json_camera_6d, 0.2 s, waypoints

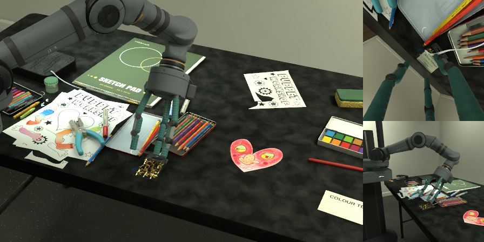R -73 69 1346, -23 97 -9, 23 15 96, 76. Base. Camera 873, 3 -83 -56
{"arm": {"position": [-0.073, 0.069, 1.346], "rotation": [-0.946, -0.201, 0.256, 0.229, 0.147, 0.962], "gripper": 0.076}, "base": [0.000, 0.000, 0.000]}

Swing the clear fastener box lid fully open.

{"arm": {"position": [-0.073, 0.070, 1.345], "rotation": [-0.947, -0.200, 0.252, 0.228, 0.137, 0.964], "gripper": 0.090}, "base": [0.000, 0.000, 0.000]}
